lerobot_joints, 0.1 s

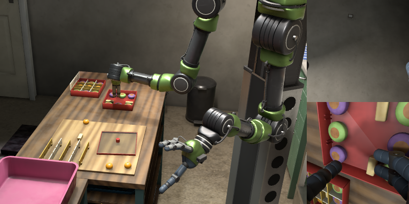R joints 44 7 86 -62 -68 -104, 340 -669 81, -14 -41 -90, 27 86 -43, 42, tips 0 -30 145, 12 29 147, -12 29 146. L joints 20 -15 135 0 -69 0, 531 383 334, 94 34 0, 0 0 -100, 126, tips 0 75 145, 12 -74 147, -12 -74 147. Torso joints 679. Base. Camera 946 1251 1023, -35 -82 -45, -92 38 3
{"right_j1.pos": 43.7, "right_j2.pos": 7.0, "right_j3.pos": 85.7, "right_j4.pos": -62.2, "right_j5.pos": -67.7, "right_j6.pos": -104.4, "right_grip.pos": 33, "right_thumb_x.pos": 0.0, "right_thumb_y.pos": -30.0, "right_thumb_z.pos": 145.2, "right_index_x.pos": 11.5, "right_index_y.pos": 29.0, "right_index_z.pos": 146.9, "right_middle_x.pos": -11.5, "right_middle_y.pos": 29.1, "right_middle_z.pos": 146.5, "left_j1.pos": 19.9, "left_j2.pos": -15.3, "left_j3.pos": 134.5, "left_j4.pos": -0.1, "left_j5.pos": -68.9, "left_j6.pos": 0.3, "left_grip.pos": 100, "left_thumb_x.pos": 0.0, "left_thumb_y.pos": 75.2, "left_thumb_z.pos": 145.4, "left_index_x.pos": 11.5, "left_index_y.pos": -74.0, "left_index_z.pos": 146.6, "left_middle_x.pos": -11.5, "left_middle_y.pos": -74.0, "left_middle_z.pos": 146.6, "t1.pos": 679.3, "forward.pos": 0.0, "left.pos": 0.0, "turn_left.pos": 0.0}

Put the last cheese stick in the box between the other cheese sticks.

{"right_j1.pos": 37.2, "right_j2.pos": 2.9, "right_j3.pos": 93.1, "right_j4.pos": -53.1, "right_j5.pos": -64.0, "right_j6.pos": -114.6, "right_grip.pos": 33, "right_thumb_x.pos": 0.0, "right_thumb_y.pos": -30.4, "right_thumb_z.pos": 145.2, "right_index_x.pos": 11.5, "right_index_y.pos": 28.4, "right_index_z.pos": 146.9, "right_middle_x.pos": -11.5, "right_middle_y.pos": 28.5, "right_middle_z.pos": 146.4, "left_j1.pos": 19.9, "left_j2.pos": -15.3, "left_j3.pos": 134.6, "left_j4.pos": 0.0, "left_j5.pos": -68.9, "left_j6.pos": 0.2, "left_grip.pos": 100, "left_thumb_x.pos": 0.0, "left_thumb_y.pos": 75.2, "left_thumb_z.pos": 145.4, "left_index_x.pos": 11.5, "left_index_y.pos": -74.1, "left_index_z.pos": 146.5, "left_middle_x.pos": -11.5, "left_middle_y.pos": -74.1, "left_middle_z.pos": 146.5, "t1.pos": 679.3, "forward.pos": 0.0, "left.pos": -0.1, "turn_left.pos": 0.0}
